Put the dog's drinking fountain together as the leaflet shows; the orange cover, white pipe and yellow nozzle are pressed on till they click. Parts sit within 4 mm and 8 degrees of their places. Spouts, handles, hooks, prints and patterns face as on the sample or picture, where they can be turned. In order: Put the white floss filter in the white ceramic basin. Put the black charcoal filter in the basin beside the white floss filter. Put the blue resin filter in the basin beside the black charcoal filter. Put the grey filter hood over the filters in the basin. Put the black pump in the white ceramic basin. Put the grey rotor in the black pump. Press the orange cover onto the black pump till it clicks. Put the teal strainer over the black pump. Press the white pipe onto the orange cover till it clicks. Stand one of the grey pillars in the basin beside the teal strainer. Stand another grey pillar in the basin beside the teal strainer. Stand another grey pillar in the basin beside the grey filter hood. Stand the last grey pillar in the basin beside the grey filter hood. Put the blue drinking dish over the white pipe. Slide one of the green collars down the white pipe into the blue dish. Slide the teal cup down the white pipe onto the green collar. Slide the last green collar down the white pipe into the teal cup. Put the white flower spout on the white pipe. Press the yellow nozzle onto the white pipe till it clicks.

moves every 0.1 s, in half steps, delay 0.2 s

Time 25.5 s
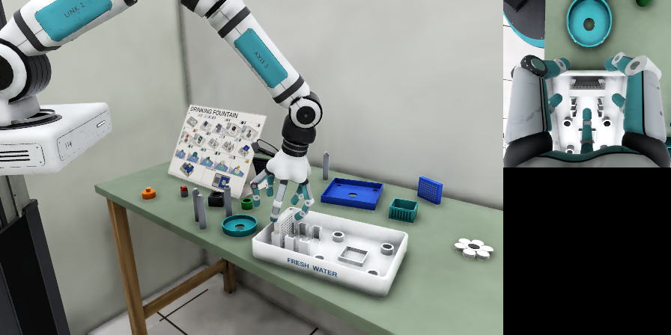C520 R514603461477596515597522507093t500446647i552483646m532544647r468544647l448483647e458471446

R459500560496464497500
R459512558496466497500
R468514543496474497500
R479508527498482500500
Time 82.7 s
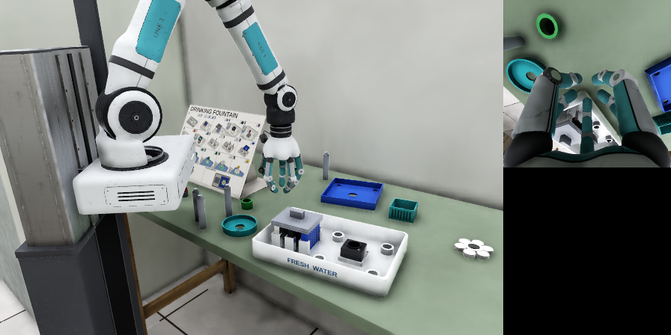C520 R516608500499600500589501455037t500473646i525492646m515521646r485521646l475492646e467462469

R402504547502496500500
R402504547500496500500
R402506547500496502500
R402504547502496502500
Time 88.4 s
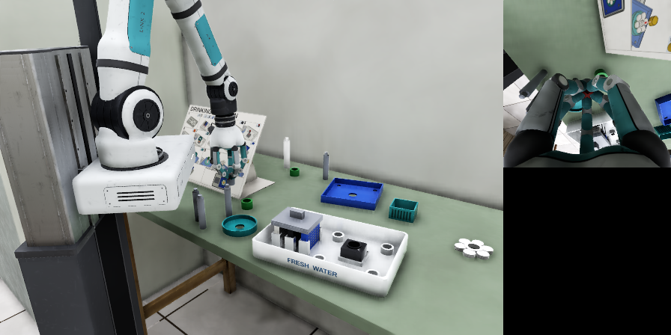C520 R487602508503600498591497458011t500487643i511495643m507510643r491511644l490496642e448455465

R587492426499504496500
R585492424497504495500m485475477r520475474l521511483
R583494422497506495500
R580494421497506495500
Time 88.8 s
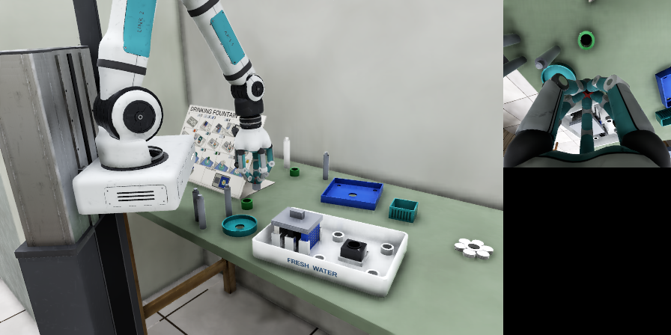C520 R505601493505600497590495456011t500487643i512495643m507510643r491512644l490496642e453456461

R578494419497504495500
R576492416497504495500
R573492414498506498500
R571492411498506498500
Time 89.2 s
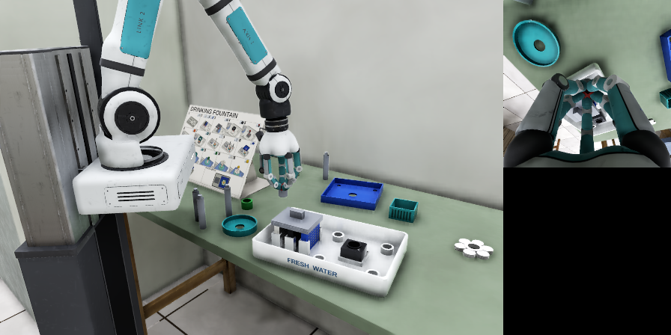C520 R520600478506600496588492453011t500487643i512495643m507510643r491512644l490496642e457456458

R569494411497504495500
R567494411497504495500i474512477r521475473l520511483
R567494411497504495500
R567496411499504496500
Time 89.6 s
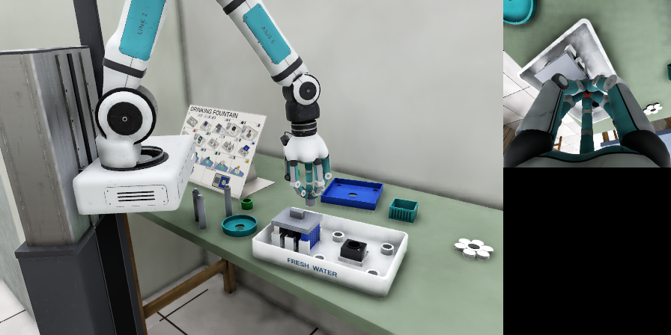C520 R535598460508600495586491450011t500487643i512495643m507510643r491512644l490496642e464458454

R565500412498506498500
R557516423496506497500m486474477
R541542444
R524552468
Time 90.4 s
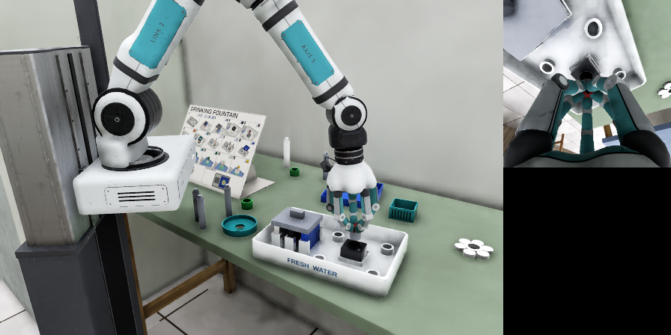C520 R554608435510599493583488446011t500487643i512495643m507510643r492512644l490496642e482467445

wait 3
Ri474513477r521474472l518511485
R496498499
hold
hold
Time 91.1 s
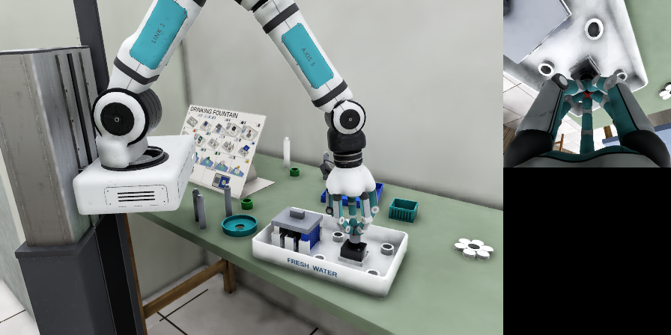C520 R554609435510599493583487446011t500487643i512495643m507510643r492512644l490496642e483467445

hold
R498506500502500500500t500515490i481512484m490479484r518478479l511509491
R498514500504502501500t500509494i488510491m495485490r514484486l503507497
R498518498504502501500t500505497i494509495m499489494r511488490l497505501
R498518498t500503499i497508498m501492497r508491493l495503502
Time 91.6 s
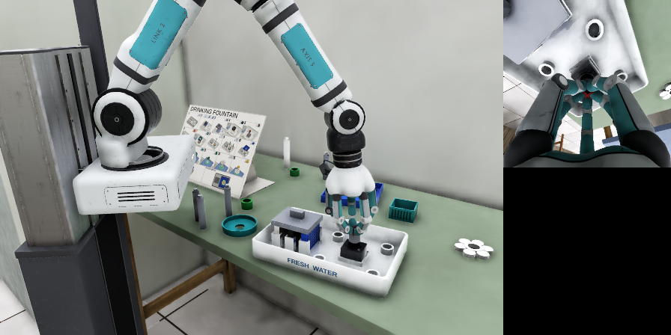C520 R553609435510599493583488446011t500487643i512495643m507510643r492512644l490496642e483468444

R498520500t500502499i499506498m502495498r506494495l495501502
R498522500t500501499i500505499m502497499r504495496l495500502
R498514500t500500499i501504500m501498500r502496498l495499502
Rt500499500m501499500r501497499
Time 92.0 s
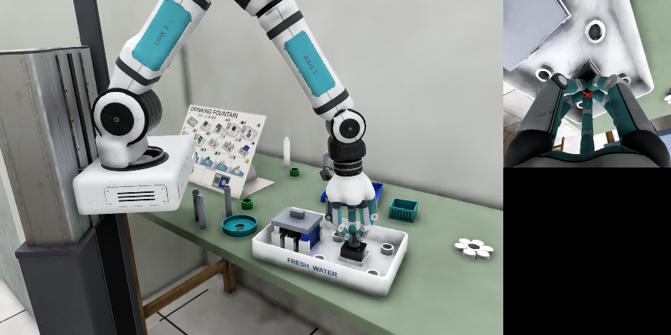C520 R553615435510599495583489445013t500485644i513495644m509510644r492513644l487496644e487471444

Ri501503500m501500500r500498499
Ri501502500m501500500r500499500l498499501
Ri500501500
Ri499500500m500499500l501500500
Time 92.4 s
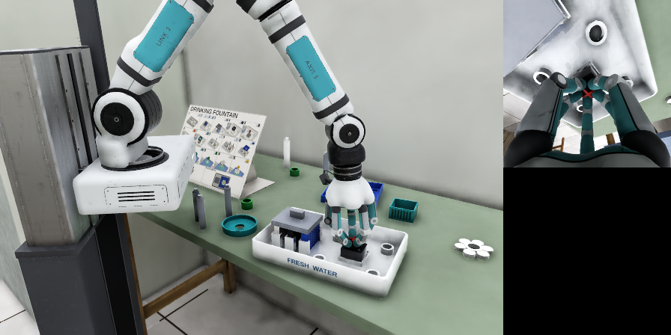C520 R553616435510599495583489445015t500484644i515495645m510512645r492513645l484495645e488471444

Ri499500500m500499500r500501500
Rt500499500i500500499m500500499l500500499
Ri501500500m501500500l499500500
Rt500498500i502500500m501501500r499501500l498500500
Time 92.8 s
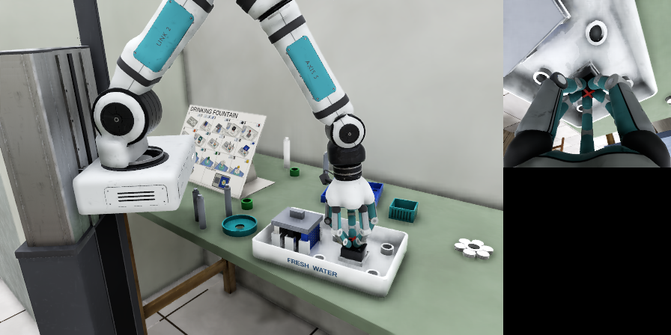C520 R553616435510599495583489445016t500484645i515495645m510512645r491513645l483495645e488471444

Rt500496500i504499500m502503500r498503500l496499500
Rt500493501i508498501m505508501r495507501l493498501
Rt500493501i508498501r495507501l493497501
Rt500494501i506498501r495506501
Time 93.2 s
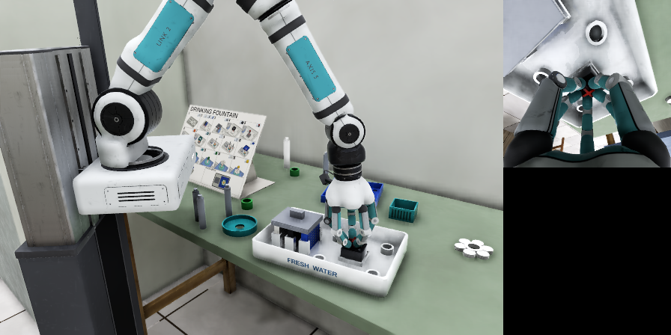C520 R553616435510599495583489445021t500481645i518494645m512514645r490515645l481495645e488471444

Rt500496501i504499501m502503501l497498501
Rm501502501r498502501
hold
Rl499500500
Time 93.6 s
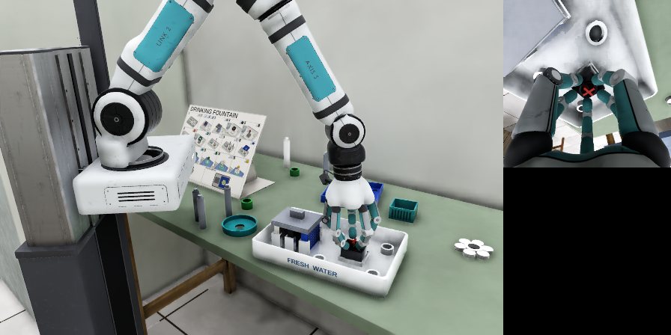C520 R553616435510599495583489445037t500474646i525492646m516521646r485521646l475492646e488471444

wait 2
R498476498t500503500i496501500m498498500r502497500l503501500
R496452501t500504500m497497500r503496500l504501500
R484432521500498500500i496501500l504501500
R469428545t500506498i490503496m494492496r506492496l509503496
R457452567502498502500t500500501i499500500m499499500r501499500l501500500
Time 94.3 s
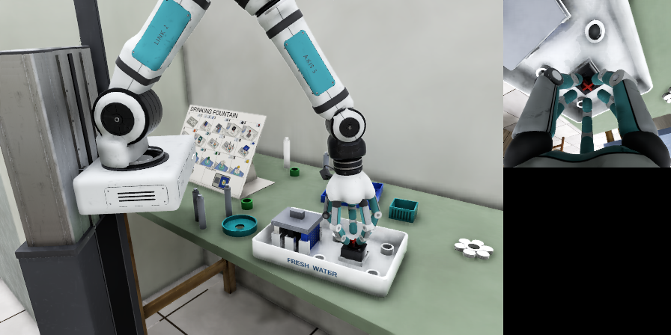C520 R553611436510599495583489445034t500475646i523493647m515520647r485520647l476492647e484468444

R446484584t500503498i494502497m496495497r504495497l506502497
R441502591502498502500t500509495i487504493m492489493r508489493l513504493
R438506592502498502500t500499500i503499501m502502501r498502501l498499501
R438506592502496502500t500497502i506498503
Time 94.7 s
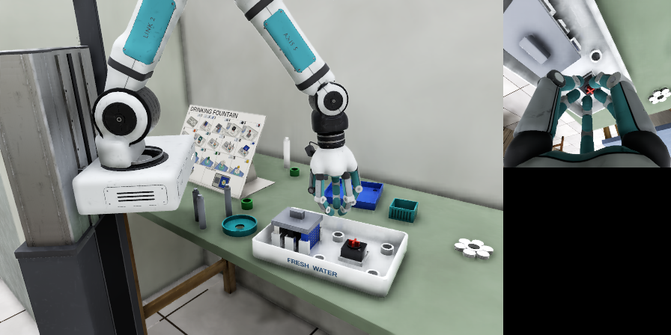C520 R545601449509599495584490446025t500478646i518494645m511516645r489516645l481494645e473462450

R438504592502496502500t500494504l491497505
R439506590
R437506590502498502500
R435506590504496503500
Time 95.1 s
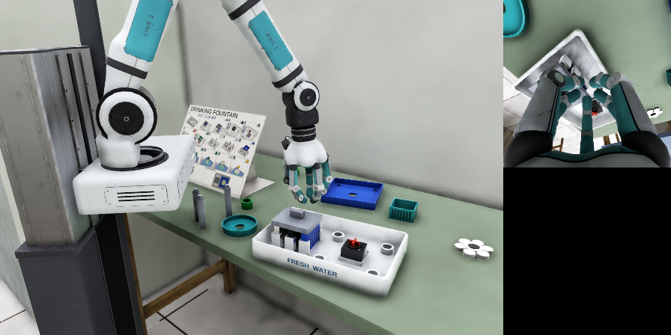C520 R532603470508600495585491448026t500479646i519494646m512517646r488517646l481493646e467459457

R431506587
R428506582504498503500
R425504578502496502500
R421504575502496502500
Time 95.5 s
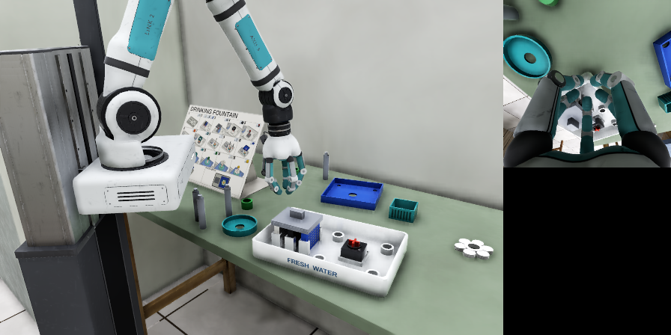C520 R516605491507600496586492450029t500478647i521493646m513518646r487518646l479493646e461458465

R416506572
R410506567503498505500
R409506563
R406506556504496503500
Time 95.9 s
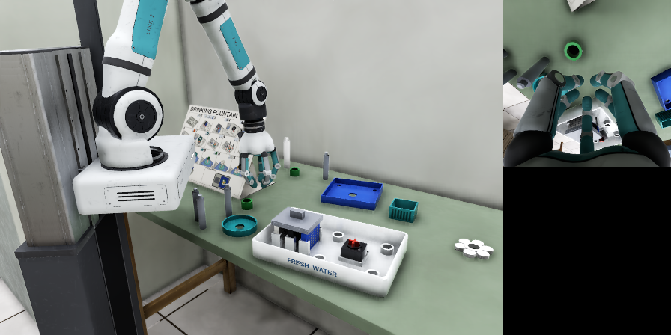C520 R501606506506600496587493451029t500478647i521493646m513518646r487518646l479493646e457458469

R403506551
R400506547503498505500
R396506544501498504500
R395506538501496504500
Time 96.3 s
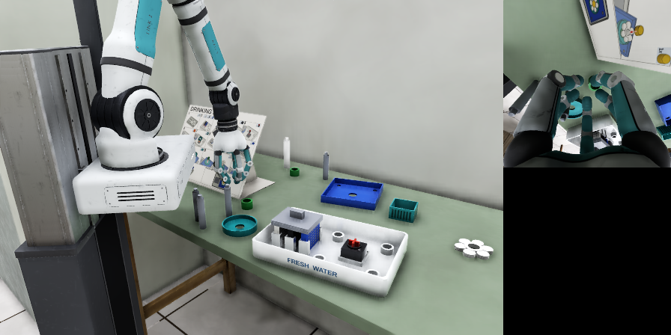C520 R479607520505600498588495453029t500478647i521493646m513518646r487518646l479493646e448458475

R394506534
R393506529504498503500
R393506527503498505500
R393506527501498504500
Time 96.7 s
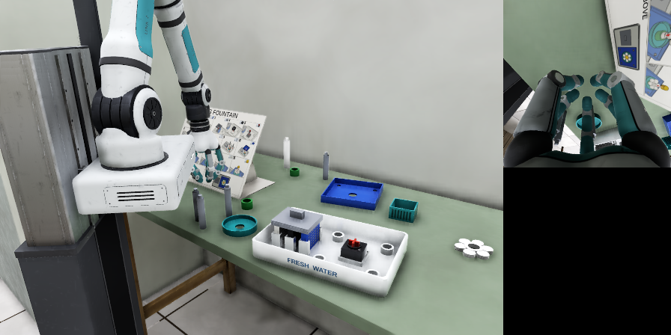C520 R459609527503600498589496455029t500478647i521493646m513518646r487518646l479493646e443458478

R393506527501498504500
R391506527501496504500
R393504527
R398506526502498502500
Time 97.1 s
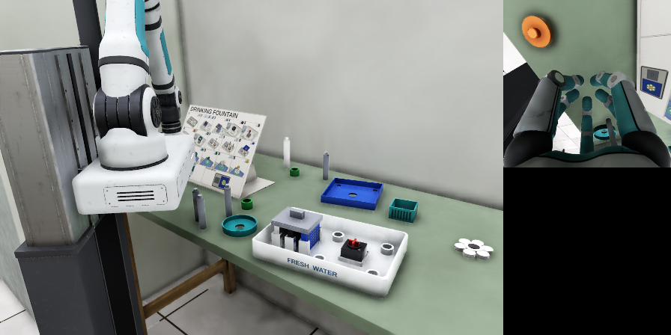C520 R436610533502600499590498456029t500478647i521493646m513518646r487518646l479493646e434459482

R419506520501498504500
R459504511
R491500504502500502500
hold
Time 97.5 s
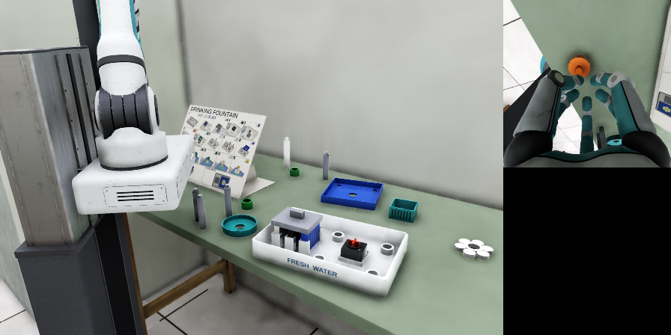C520 R415612538501600499591499458029t500478647i521493646m513518646r487518646l479493646e426462487

hold
hold
hold
hold
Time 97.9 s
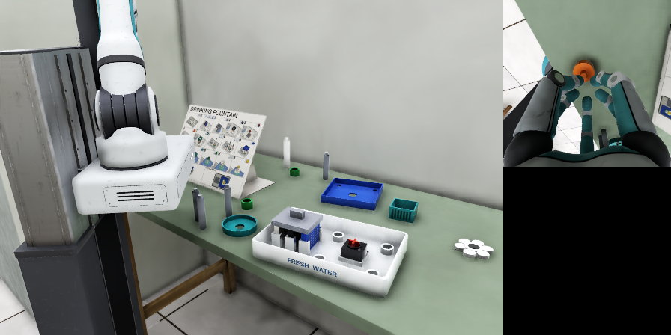C520 R414612539500600500591500458029t500478647i521493646m513518646r487518646l479493646e425462487

R502498498
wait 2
R498510500499500504500
R491522502499500506500
R489532504499500506500
R491534502499500506500
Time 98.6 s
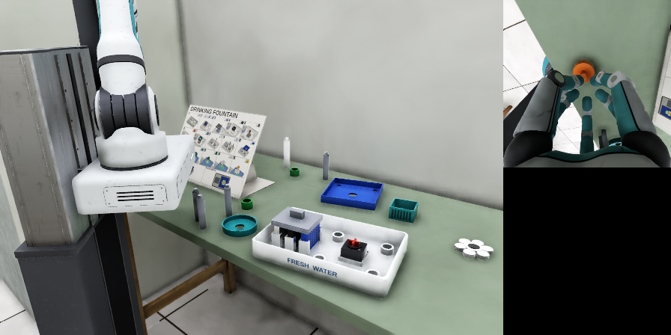C520 R413614539498600500591501458029t500478647i521493646m513518646r487518646l479493646e425463490

R496530501
R500524500
R500512498
hold
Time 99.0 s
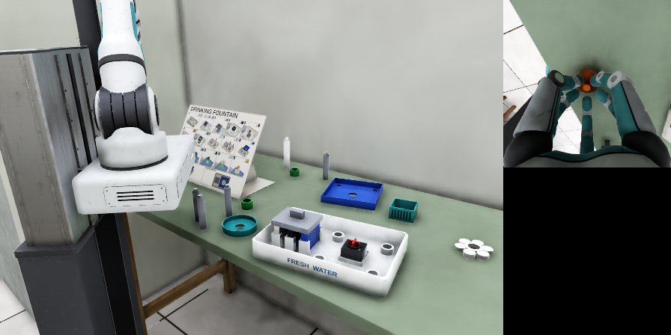C520 R412620540495600499591504458029t500478647i521493646m513518646r487518646l479493646e424466495

hold
hold
Rt500502500i499501500m499500500r501499500l501501500
Rt500505500i496502500m498497500r502497500l504502500
Rt500505500
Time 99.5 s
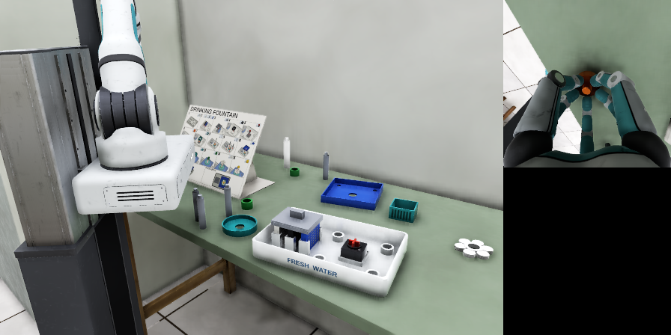C520 R411622540495600499591504458028t500478647i521493647m513518646r487518646l479493646e424467496

Rt500505500i495501500m498497500r503497500l505501500
Rt500505500i495501500m497497500r503497500l505501500
Rt500505500i495501500m497497500r503497500l505501500
Rt500505500i495502500m497497500r502496500l505502500
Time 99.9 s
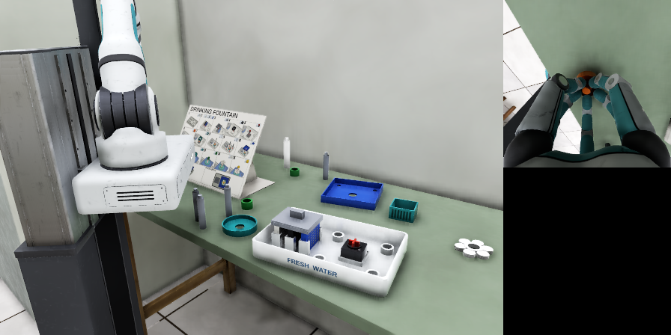C520 R411621540495600499591504458019t500484647i516495647m511515646r490515646l484495647e424467496

Rt500506500i495502500m498496500r502496500l505502500
Rt500501500m498496500r500499500l501501500
Rt500506496i491502495m495493496r505493495l509503495
Rt500517488i477507483m487481484r514480484l523507483
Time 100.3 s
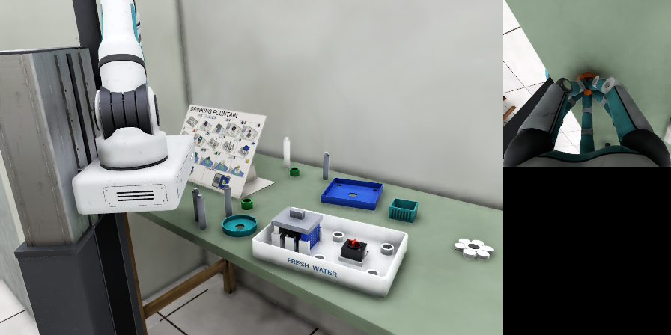C520 R411621540495600499591504458013t500488648i513496648m509513647r491513647l487496648e424467496

Rt500525482i468510472m481474474r520473474l533510472
R500496498t500519487i474508480m485479481r517478481l527508480
R502478498l526508480
R505456497i475508481
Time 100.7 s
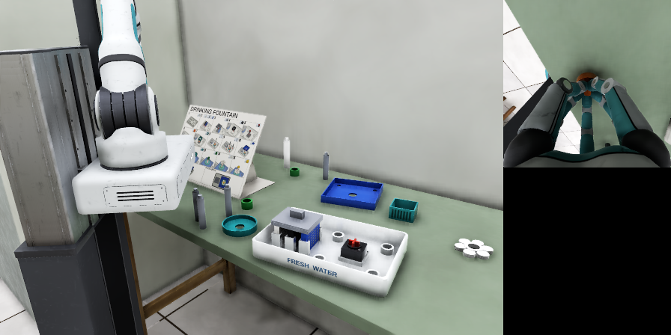C520 R411621540495600499591504458009t500490646i510497646m508511646r492511646l489496646e424467496

R515440495
R532434490
R562448483
R588468475t500519487i474508479m484478480r518477479l528509478
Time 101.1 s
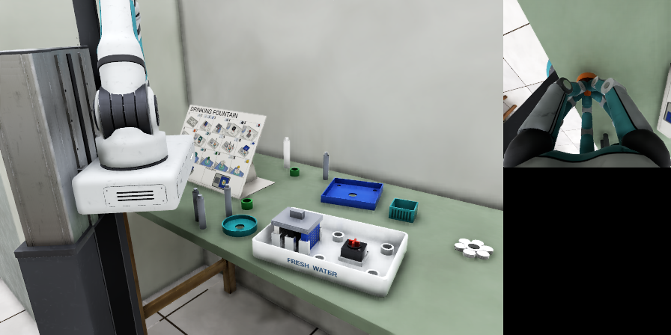C520 R414612540495600499591504458010t500490646i511497646m508511646r492511646l489496646e426463489

R603482472t500522484i471509475m482476476r520475475l531510474
R607490471t500524482i468510471m480473472r521472472l533511471
R607494471t500525481i466511470m479472471r522471470l535511469
R607494469
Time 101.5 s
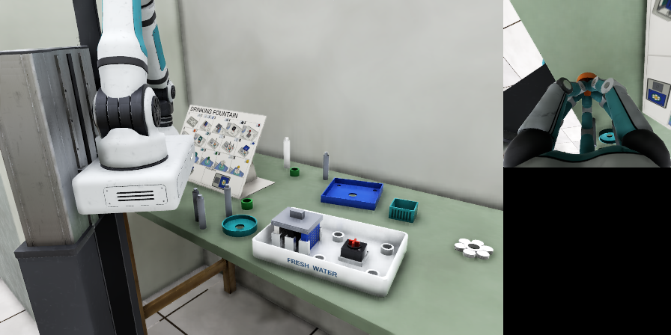C520 R435605534495600499591505458009t500490646i510497646m508511645r492511646l489496646e436458478

R609492469
R609492469501500496500
R608494467
R606494465
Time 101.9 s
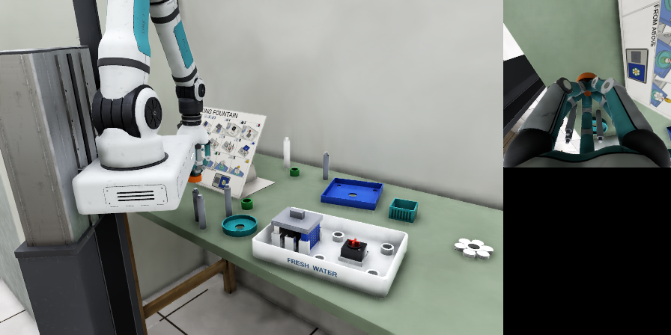C520 R455604528494600499591505458009t500490646i510497646m507511645r492511646l489496646e441457475

R605492460
R604492456
R601494449
R598494445
